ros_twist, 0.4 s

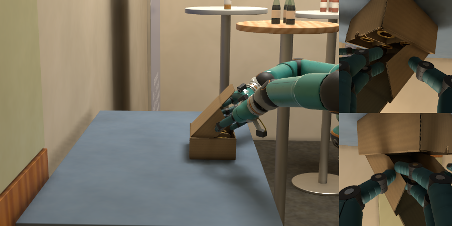R 520 -55 97, 56 76 -32, -81 58 -4, 0, tips 0 -8 144, 12 7 146, -12 7 148. L 489 117 105, 58 -61 -55, 65 75 -14, 34, tips 0 27 145, 12 -25 148, -12 -23 148. Base. Camera 355 1699 510, 18 -96 -23, -98 -19 0

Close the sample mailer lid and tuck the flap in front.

right_twist: {linear: {x: 0.000, y: 0.000, z: 0.000}, angular: {x: 0.00, y: 0.00, z: 0.00}}
right_gripper: {position: 0.000}
right_thumb: {thumb_x: 0.000, thumb_y: 0.000, thumb_z: 0.000}
right_index: {index_x: 0.000, index_y: 0.000, index_z: 0.000}
right_middle: {middle_x: 0.000, middle_y: 0.000, middle_z: 0.000}
left_twist: {linear: {x: -0.014, y: 0.052, z: 0.090}, angular: {x: 0.73, y: 0.13, z: -0.43}}
left_gripper: {position: 0.051}
left_thumb: {thumb_x: 0.000, thumb_y: -0.008, thumb_z: 0.001}
left_index: {index_x: 0.000, index_y: 0.003, index_z: -0.001}
left_middle: {middle_x: 0.000, middle_y: 0.000, middle_z: 0.000}
cmd_vel: {linear: {x: 0.000, y: 0.000}, angular: {z: 0.000}}
